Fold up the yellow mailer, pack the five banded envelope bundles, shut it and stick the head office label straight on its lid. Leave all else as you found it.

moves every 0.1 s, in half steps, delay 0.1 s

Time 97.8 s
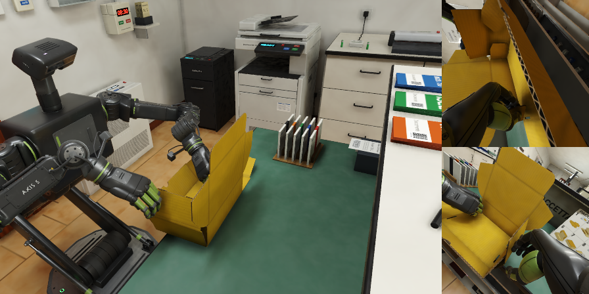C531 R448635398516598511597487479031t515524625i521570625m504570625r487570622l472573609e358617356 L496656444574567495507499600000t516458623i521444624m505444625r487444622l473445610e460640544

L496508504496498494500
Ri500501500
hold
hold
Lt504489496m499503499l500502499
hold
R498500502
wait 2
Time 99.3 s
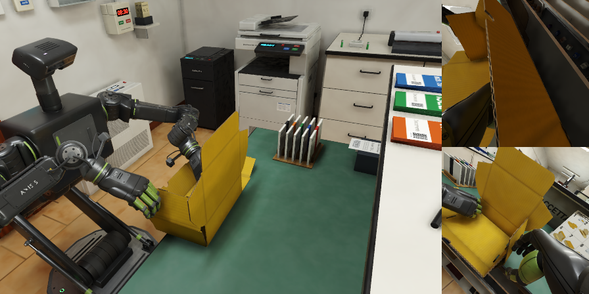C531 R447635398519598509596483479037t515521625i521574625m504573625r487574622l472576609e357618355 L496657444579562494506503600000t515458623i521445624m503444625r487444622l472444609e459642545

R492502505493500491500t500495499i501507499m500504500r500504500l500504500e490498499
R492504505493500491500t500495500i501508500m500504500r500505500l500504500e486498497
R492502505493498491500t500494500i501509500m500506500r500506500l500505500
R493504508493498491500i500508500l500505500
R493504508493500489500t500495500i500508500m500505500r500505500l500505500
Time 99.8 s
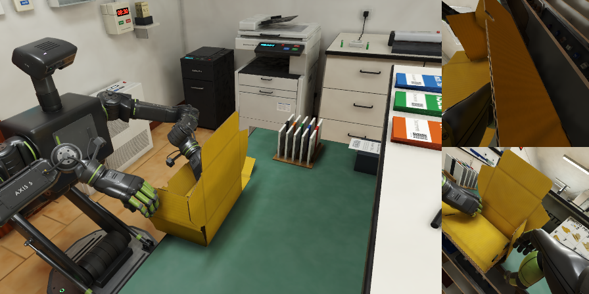C531 R445636399527596502595474481052t515514624i521583625m504580625r487581622l472582609e353618354 L496657444579562494506502600000t515458623i521445624m503444625r487444622l472444609e459642545

R494504506493502489500t500496500i500507500m500504500r500504500l501502500
R494504506493502489500t500495500i501507500m500505500r500505500l501504500
R494504506493502489500t500495500i501505500m500504500r500504500l501501500
R494506506493502489500t500494500i501506500m500505500r500505500l500503499
R494506506493504487500i501505500m500504500r500504500l500504499
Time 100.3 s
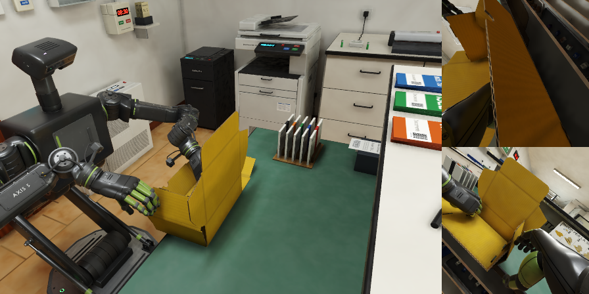C531 R444638399537593495591463482068t515507624i521592625m504587625r487588622l473589609e350621354 L496657444579562494506502600000t515458623i521445624m503444625r487444622l472444609e459642545

R494506506493506487500t500494500i501506500m500506500r500506500l500506498 Lt505488495r500501500l501501500
R493508508493506487500
R495508508493508487500t500494500i500505499m500506500r500506500l500505498
R497508510491512485500
R499510512489518483500t500497500i500502500m500504500r500503499l499504498
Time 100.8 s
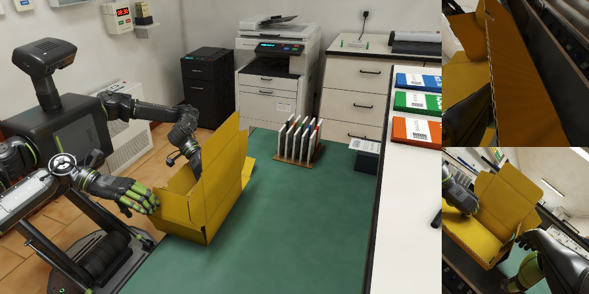C531 R442640400548587487585451480083t515499624i521600625m504595625r487595622l473595607e350625354 L496657444579562494506503600000t515458623i521445624m503444625r487444622l472444610e459642545

R501510514489524483500m500502500
R505506516491530485500t500498500m500502500r501502500e577524522
R509504517497534488500i500499501e590514531
R509502517501534492500m500502500r500502500l500504498e588514535
R507500515502526496500m500501500
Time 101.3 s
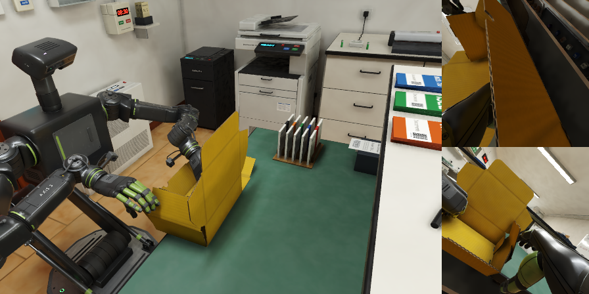C531 R444642403554578468569437465091t515495624i521602625m504599625r488600622l472596606e366631359 L496657444579561494506503600000t516458623i521445624m503444625r487444622l472444610e459642545

R505498512504518498500i500499500
R508500521506512500500i501499500e545448515
R507500519506512500500i501498500e545374515 Le500500500
R504496502504520498500t501503501m500499500r500498500l499500500e536356523
R504496500504522494500t501510502i500495502m500498500e537378541
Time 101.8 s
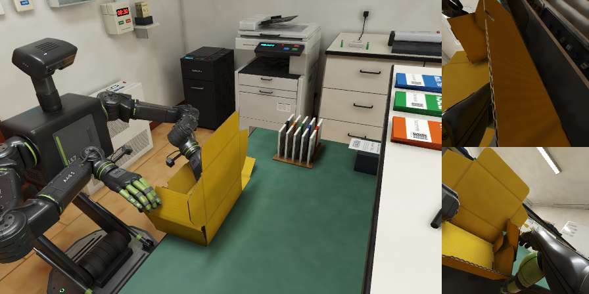C531 R446643407550578463560437450091t515494624i520602625m504600625r487600621l473599605e381620366 L496657444579562494505503600000t516458622i521444624m503444625r487444622l472444610e459642545

R506496502503518492500t501519502i500491502m500495500r500495500l500497501e531408541
R506494502501510492500t501529500i499485502m500492500e520446530
R506496502498504494500t501531498i500482502m500491500e511476515
R506496500498502494500i500485501e509484515
R506496502499502492500t502525491i500472495m500482498r500490500l499496501e509482515
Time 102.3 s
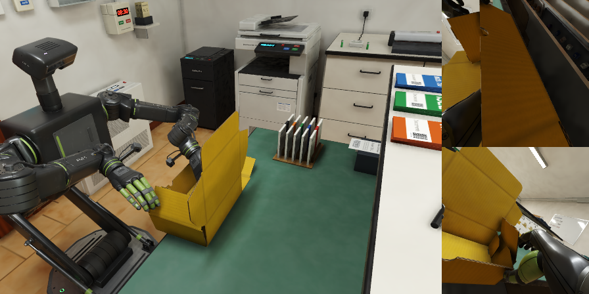C531 R447642407550575457548435442055t515520626i520589627m504592625r487595621l473593608e387599374 L496657444579562494506503600000t515458623i521445624m503444625r487444622l472444610e459642545

R506498504496500494500t501511495i500481496r500481500l499486501e511484517
R506500502494500494500t500501499i500496499m500496500r500493501l499496501e511482517
R508498503494500494500t499489505i500514503m500512502r500509500l500506498e512478521
R508498505492500493500t500496504i500509501m500507501r500508500l501505499e514476525
R506500504490500493500t500498502i500505500m500504500r500505499l501502499e516472529
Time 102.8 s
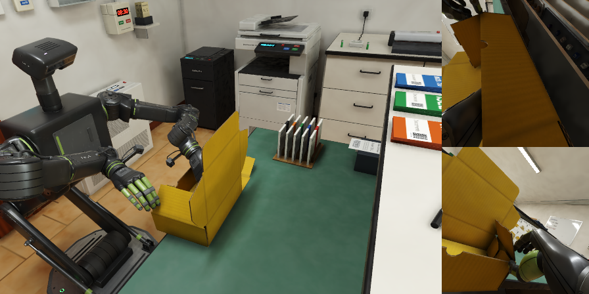C531 R449641407555570454543429444031t515533623i520577627m504581625r487586622l472587610e390593379 L496657444579562494506503600000t516458622i521444624m503444625r487444622l472444610e459642545

R506500502490500495500t501505501i500496499m500496500r500497499l500498500e516474531
R506498504490498495500t501501500i501499500m500499500r500500499e515474533
R506498504490498493500t502498500i501502501m500501500r500501500l500501500e514474531
R504498502492498495500t502496500m500499500r500499500l500498500
R502498502494500498500i501502501m500496500r500495500l500496500e507490517
